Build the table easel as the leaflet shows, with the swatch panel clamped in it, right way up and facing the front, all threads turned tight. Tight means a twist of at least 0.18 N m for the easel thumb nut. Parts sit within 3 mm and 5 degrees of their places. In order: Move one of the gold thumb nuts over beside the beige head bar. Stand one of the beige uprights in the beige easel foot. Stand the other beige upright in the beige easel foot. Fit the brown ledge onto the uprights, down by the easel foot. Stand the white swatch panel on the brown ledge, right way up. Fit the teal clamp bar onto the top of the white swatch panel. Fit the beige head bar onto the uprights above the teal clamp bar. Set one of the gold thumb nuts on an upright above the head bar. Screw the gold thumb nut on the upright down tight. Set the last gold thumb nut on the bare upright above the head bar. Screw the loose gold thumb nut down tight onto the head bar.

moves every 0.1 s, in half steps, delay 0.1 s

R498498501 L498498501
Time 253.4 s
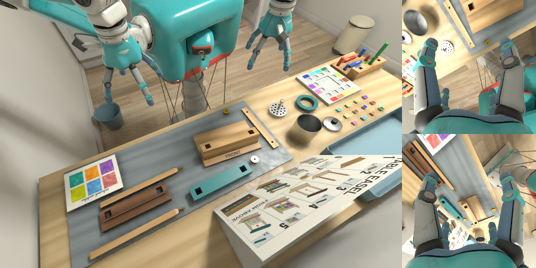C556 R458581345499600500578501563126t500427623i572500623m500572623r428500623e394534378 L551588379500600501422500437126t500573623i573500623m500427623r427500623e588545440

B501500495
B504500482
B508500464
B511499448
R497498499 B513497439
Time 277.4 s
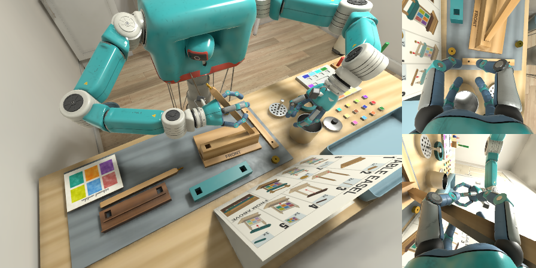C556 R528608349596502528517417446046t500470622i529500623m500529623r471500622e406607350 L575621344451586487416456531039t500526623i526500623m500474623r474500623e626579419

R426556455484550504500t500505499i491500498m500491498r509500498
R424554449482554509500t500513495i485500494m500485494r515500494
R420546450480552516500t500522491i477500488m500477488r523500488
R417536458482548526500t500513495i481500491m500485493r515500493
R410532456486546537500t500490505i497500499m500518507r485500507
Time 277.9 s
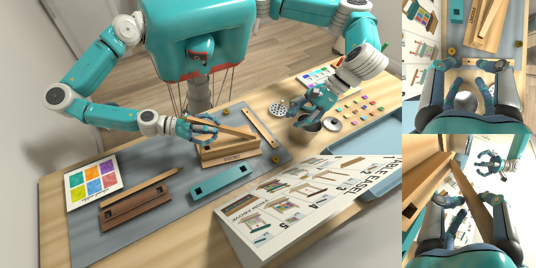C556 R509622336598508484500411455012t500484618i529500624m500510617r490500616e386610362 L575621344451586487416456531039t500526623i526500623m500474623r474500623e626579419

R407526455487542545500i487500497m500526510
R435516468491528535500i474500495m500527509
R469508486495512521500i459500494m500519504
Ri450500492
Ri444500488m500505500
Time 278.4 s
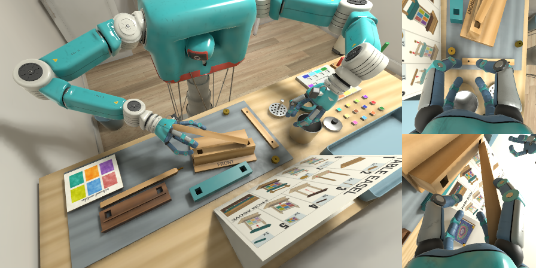C556 R492626328588526459508409460045t500475623i561500624m500533625r476500623e378591365 L575621344451586486416457532039t500526623i526500623m500474623r474500623e626579419

Ri440500485m500500499r499500500
R500498500500500500500i442500480m500495499
Ri497500500m500490499
Ri517500510m500490499
Ri522500512
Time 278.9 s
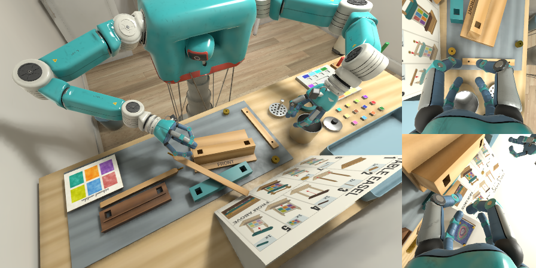C556 R492627328588526460508409460046t500474623i503500611m500534625r474500623e378591366 L575621344451586487416457531039t500526623i526500623m500474623r474500623e626579419

Ri515500506m500496499
Rm500498499
hold
hold
hold
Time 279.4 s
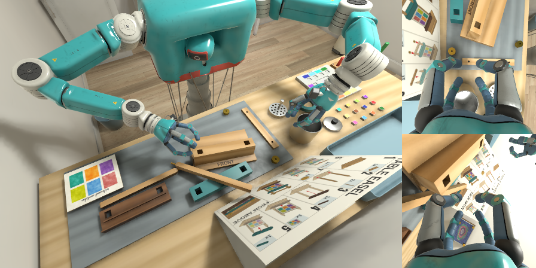C556 R492627328588526460509409460038t500474623i525500623m500526623r474500623e378591365 L575621344451586486416457531039t500526623i526500623m500474623r474500623e626579419

hold
hold
R514492486501508504500t500497500i504500500m500503500r497500500
R528486466503516508500t500488500i512500500m500511500r488500500
R547482447505524515500t500481500i520500500m500519500r480500500e567472444
R559480434508532523500t500481500i520500500m500520500r480500500
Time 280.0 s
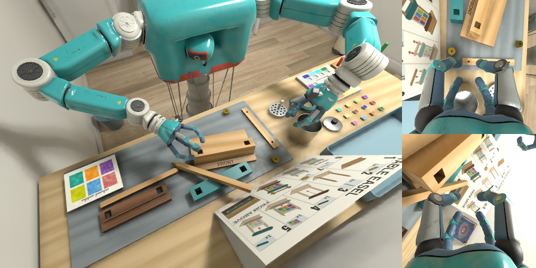C556 R496625323583530453509410458050t500468624i531500623m500531623r469500624e382588361 L575621344451586486416457531039t500526623i526500623m500474623r474500623e626579419

R565482440512530534500
R565486455516526543500
R555492480520516550500
R541500508523504551500
R531506531525494551500
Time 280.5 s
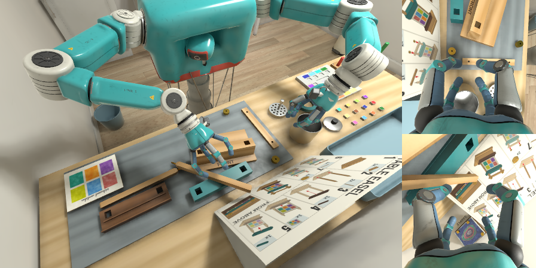C556 R511624310557559443527421445082t500452623i548500623m500548623r452500623e411572346 L575621344451586487416457531039t500526623i526500623m500474623r474500623e626579419

R525512544525486551500
R520516555526482548500
R517520560525480546500
R514522563525478546500
R513522565526476544500
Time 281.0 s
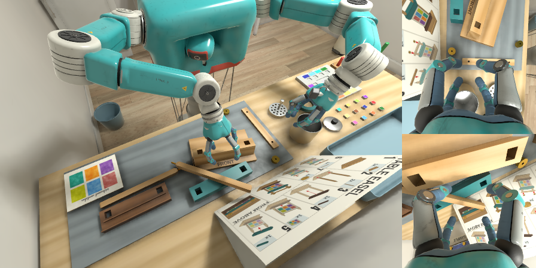C556 R516630324524591467568460438083t500452623i548500623m500548623r452500623e433560345 L575621344451586486416457531039t500526623i526500623m500474623r474500623e626579419

R512516555521480535500
R508510540515486524500
R503504525509492514500
hold
hold
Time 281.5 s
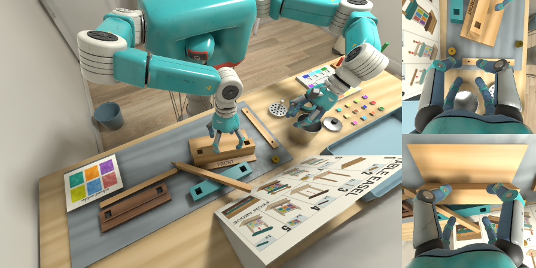C556 R518634335504599484582487445083t500452623i548500623m500548623r452500623e446561345 L575621344451586486416457531039t500526623i526500623m500474623r474500623e626579419

R500498500
hold
R500504500
R497514499
R499526496
R498536494498500501500e508516497
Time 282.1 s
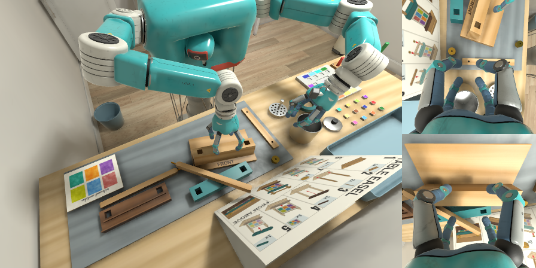C556 R518636334504599484582487445083t500452623i548500623m500548623r452500623e447562345 L575621344451586486416457531039t500526623i526500623m500474623r474500623e626579419

R498538494e510514498
R501530496e506514498
R499522498e508516497
R500514500
R500508500
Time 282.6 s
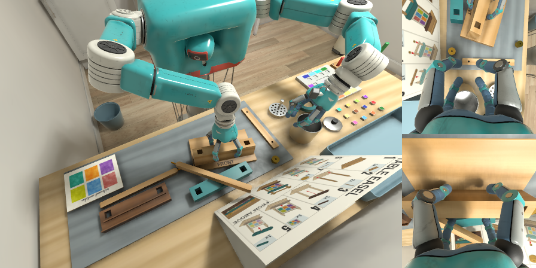C556 R518645333504598483582487445083t500452623i548500623m500548623r452500623e449566344 L575621344451586486416457531039t500526623i526500623m500474623r474500623e626579419

hold
hold
Rt500501500i498500500m500498500r501500500
Rt500505500i495500500m500495500r505500500
hold
Rt500505500i495500500m500495500r505500500
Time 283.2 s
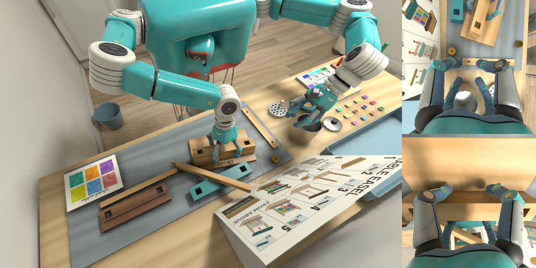C556 R518646333504598483582487445078t500454623i546500623m500546623r454500623e449567344 L575621344451586486416457531039t500526623i526500623m500474623r474500623e626579419

Rt500505500i495500500m500495500r505500500
Rt500505500i495500500m500495500r505500500
Rt500505500i495500500m500495500r505500500
Rt500505500i495500500m500495500r505500500
Rt500506500i495500500m500495500r505500500
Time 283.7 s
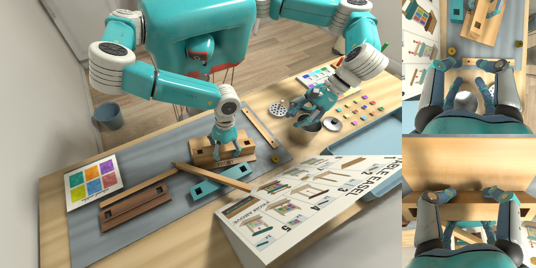C556 R518646333504598483582487445064t500462623i539500623m500539623r461500623e449567344 L575621344451586486416457531039t500526623i526500623m500474623r474500623e626579419

Rt500506500i495500500m500495500r506500500
Rt500500499i495500500m500495500r506500500
Ri495500500m500495500r506500500
Rt500504499i497500499m500496499r504500499
Rt500517495i482500494m500482494r519500493
Rt500527490i468500486m500469486r532500485
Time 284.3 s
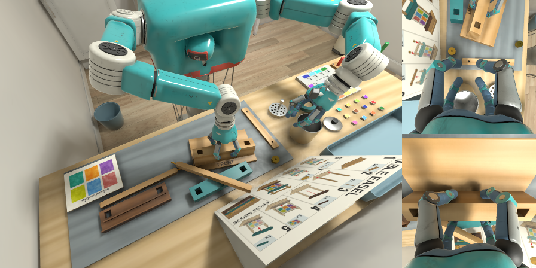C556 R518646333504598483582487445055t500465623i535500623m500534623r467500624e449567344 L575621344451586487416457531039t500526623i526500623m500474623r474500623e626579419

Rt500529487i462500481m500463481r537500480
Ri464500482
Rt500527488
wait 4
R499494503
R499492503
hold
hold
hold
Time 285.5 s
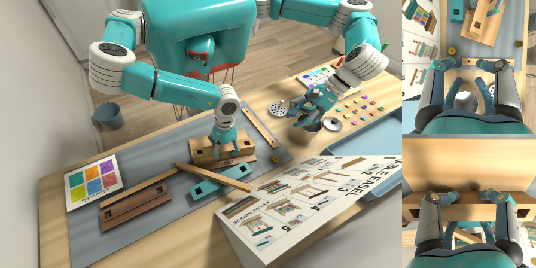C556 R518646333504598483582487445050t500468622i532500622m500532622r469500623e449567344 L575621344451586487416457531039t500526623i526500623m500474623r474500623e626579419

R502492510
R501494519
R501494532
R502494540
R502494535
R501494525
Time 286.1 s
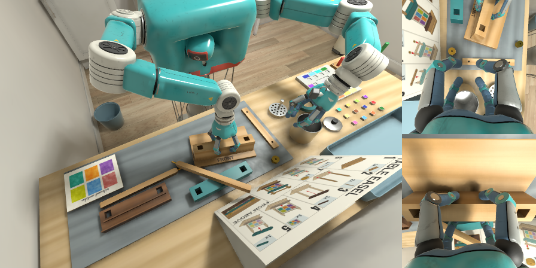C556 R518646338504598483582487445050t500468622i532500622m500532622r469500623e449566344 L575621344451586487416457531039t500526623i526500623m500474623r474500623e626579419

hold
R500494506
hold
Ri465499482r536499481
Ri465499482r536499481
Ri465499482r536499481
Rt500521492i472499488m500472488r528499487
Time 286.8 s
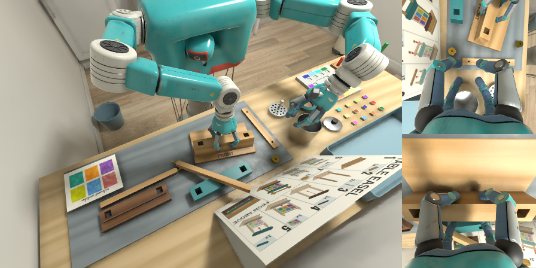C556 R518646341504598483582487445050t500468622i532500622m500532622r469500623e450566344 L575621344451586487416457531039t500526623i526500623m500474623r474500623e626579419

Rt500507498i490500497m500490497r510500497
Rt500499500i501500500m500501500r499500500
Rt500498500i502500500m500502500r498500500
Rt500497500i503500500m500503500r497500500
Rt500497500i503500500m500503500r497500500
Rt500488500i512500500m500513500r487500500
Rt500485500i515500500m500515500r485500500
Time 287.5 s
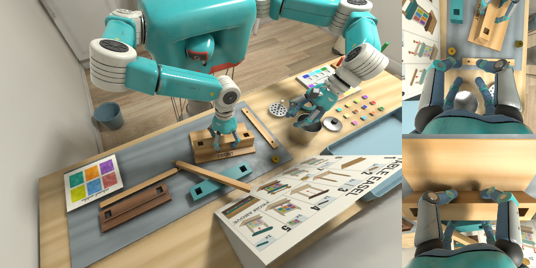C556 R518645341504598483582487445059t500463623i536500623m500536623r464500623e450565344 L575621344451586486416457531039t500526623i526500623m500474623r474500623e626579419

Rt500489500i511500500m500511500r489500500
Rt500496500
Ri501500500
hold
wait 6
R499486503t500509500i491500500m500491500r508500500
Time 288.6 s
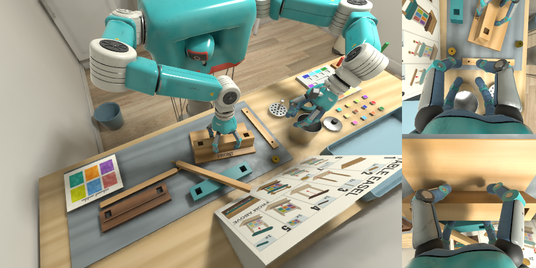C556 R518645341504598483582487445084t500451623i549500623m500548623r452500623e450565344 L575621344451586487416457531039t500526623i526500623m500474623r474500623e626579419

R498472505t500512500i488500500m500488500r512500500
R496450508500502500500t500512500i488500500m500488500r512500500
R489434506499506498500t500503500i495500500m500495500r505500500
R467428484500520494500t500512497i482500496m500482496r518500496e453458506
R440434458500534489500t500502500i497500500m500497500r503500500e425462506
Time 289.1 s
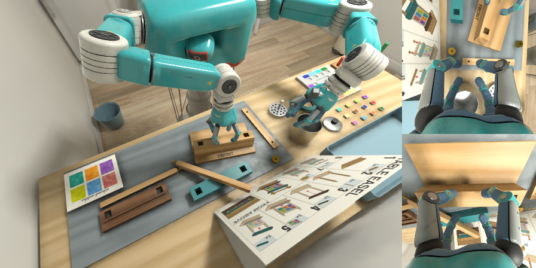C556 R517634342505598482580486442061t500463623i537500623m500537623r463500623e447560345 L575621344451586486416456531039t500526623i526500623m500474623r474500623e626579419

R422460439500544487500t500512498i484500496m500484496r517500496e414482504
R416492433499550485500t500497502i505500502m500505502r495500502e411502502
R416522433499552485500t500497501r495500501e420516502
R422540439500548487500e434526500
R441542455500534489500e453526500
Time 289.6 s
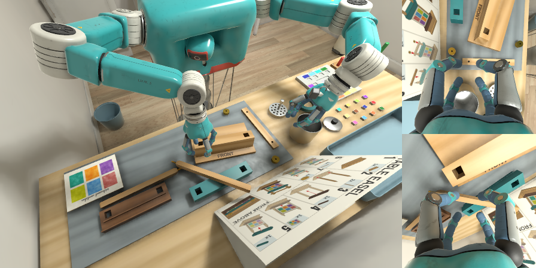C556 R496631325509598480546478414051t500467623i532500623m500532623r468500623e425557346 L575621344451586486416457531039t500526623i526500623m500474623r474500623e626579419

R463532473500522494500
R481514488
R495502498499504498500
hold
hold
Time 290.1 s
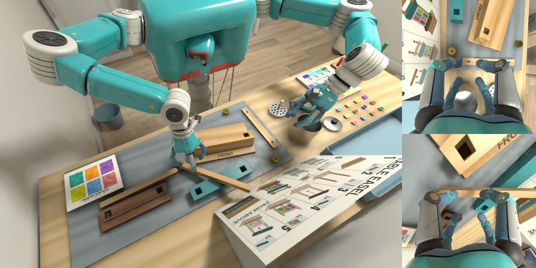C556 R489637319510597478531476408055t500466623i534500623m500534623r466500623e418561346 L575621344451586486416457531039t500526623i526500623m500474623r474500623e626579419

R501506502
R504518501
R506532498501502502500
R507540495503502501500
R505538496
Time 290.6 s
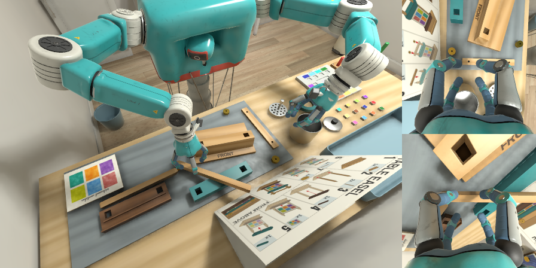C556 R490643319509597479531477408055t500466623i534500623m500534623r466500623e419563345 L575621344451586486416457531039t500526623i526500623m500474623r474500623e626579419

R503530497
R501520497
R501512497
R500504500
hold
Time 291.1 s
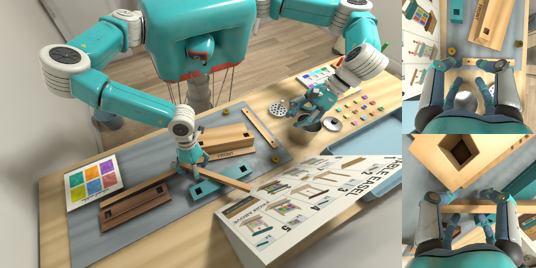C556 R491649317509597480531478407055t500466623i534500623m500534623r466500623e422568344 L575621344451586487416457531039t500526623i526500623m500474623r474500623e626579419

hold
hold
Rt500505500i495500500m500494500r505500500
hold
Rt500505500i495500500
Rt500505500i495500500m500494500r505500500
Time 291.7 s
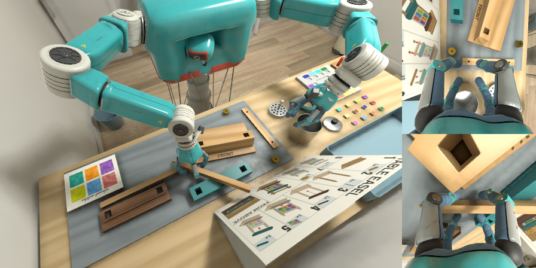C556 R491650318509597480531478407046t500470623i530500623m500530623r470500623e422568344 L575621344451586486416457531039t500526623i526500623m500474623r474500623e626579419

Rt500505500i495500500m500494500r504500500
Rt500505500i495500500m500494500r504500500
Rt500505500i495500500m500494500r505500500
Rt500505500i495500500m500494500
Rt500505500i494500500m500494500r505500500
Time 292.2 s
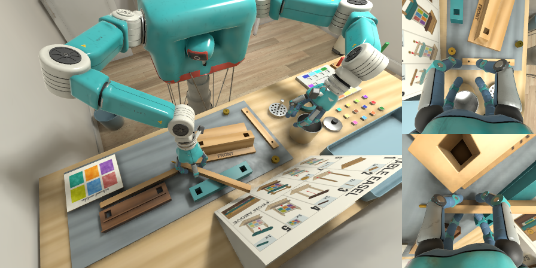C556 R491649318509597480531478407031t500477623i524500623m500522624r475500623e422568344 L575621344451586486416457531039t500526623i526500623m500474623r474500623e626579419

Rt500505500i494500500m500494500r505500500
Rt500499500i494500500m500499499r505500500
Rt500499500i500500499r505500500
Rt500511495i485500493m500483492r513500494
Rt500521489i472500482m500470482r526500484
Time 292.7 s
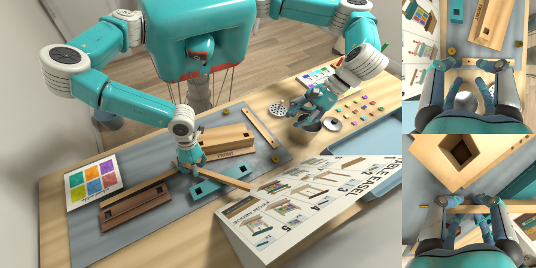C556 R491649318510597480531478407028t500479623i521500624m500520624r480500624e422568344 L575621344451586486416457531039t500526623i526500623m500474623r474500623e626579419

R500498500t500527483i463500473m500462473r534500475
Rr532500476
hold
Rt500524485i465500475
Rm500464473
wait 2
R499486503
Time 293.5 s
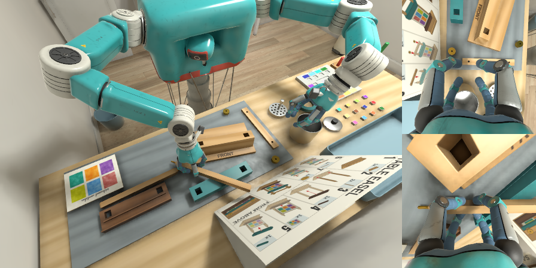C556 R491649317510597479531477408021t500482622i518500623m500517623r482500622e422568344 L575621344451586486416457531039t500526623i526500623m500474623r474500623e626579419

R499470503
R501446502497498499500e496470508
R504428505497494497500e490460512
R510416511490478495500
R517412517483462494500
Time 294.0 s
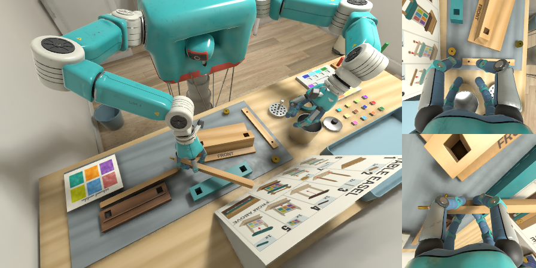C556 R492640318511597478532476408021t500482622i518500623m500517623r482500622e420563345 L575621344451586487416457531039t500526623i526500623m500474623r474500623e626579419

R522416520480452492500
R523422522478450491500
R523426522478450491500
R523426522478450491500
R523428522476450492500e475478518
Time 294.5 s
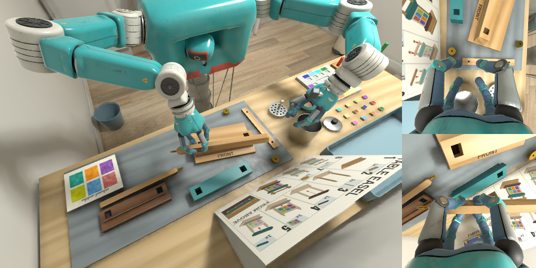C556 R498618323529591469564458436021t500482622i518500623m500517623r482500622e412555350 L575621344451586487416457531039t500526623i526500623m500474623r474500623e626579419

R522434520474452492500e476480517
R520438520472452493500e480486516
R521444522471452491500
R523446522469454492500
R522452520468456493500
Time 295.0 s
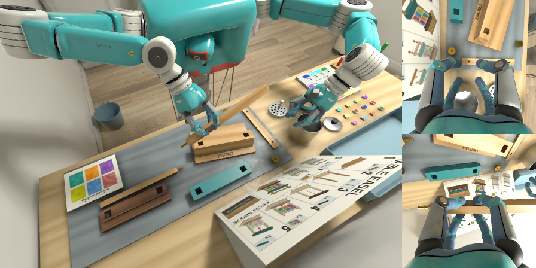C556 R504601328551579466579442483021t500482622i518500623m500517623r482500622e406551355 L575621344451586487416456531039t500526623i526500623m500474623r474500623e626579419

R522456520466456493500
R520460520466456493500
R520462520463458492500
R523464522463460492500
R523466522461460493500
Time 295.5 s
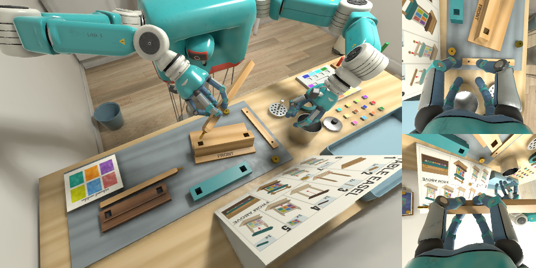C556 R511590333570564467572440534021t500482622i518500623m500517623r482500622e402551356 L575621344451586487416457531039t500526623i526500623m500474623r474500623e626579419

R522470520459462492500e493500505
R520472520459464492500
R521474522459464492500i465501475m501464472r532501477
R522476520457466492500
R522480520456468490500
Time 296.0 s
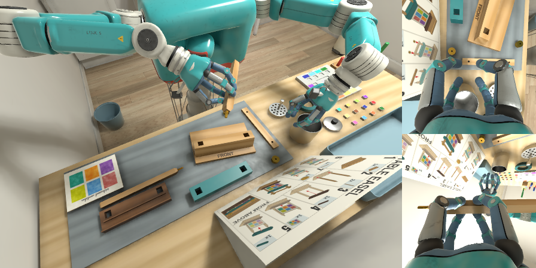C556 R517582339584547474548457577021t500482622i518500623m500517623r482500622e400552357 L575621344451586486416457531039t500526623i526500623m500474623r474500623e626579419

R523482522454468491500
R522484520454468489500
R522488520454470489500
R521492518454474489500
R522496520453474487500
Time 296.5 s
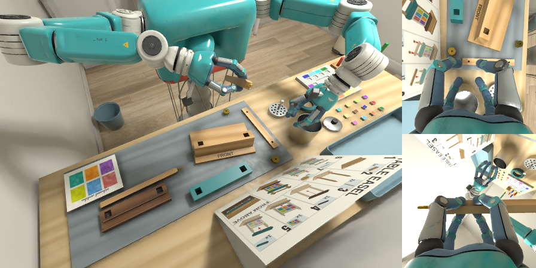C556 R524578344594529484519493598021t500482622i518500623m500517623r482500622e401556355 L575621344451586486416457531039t500526623i526500623m500474623r474500623e626579419

R522498520453474487500i465501475m501464472r532501477
R522502520450476486500i465501475m501464472r532501477
R522506520450478486500i465501475m501464471r532501477
R521510518450480486500i465501475m501464471r532501477
R522512520450480484500i465501475m501464471r532501477
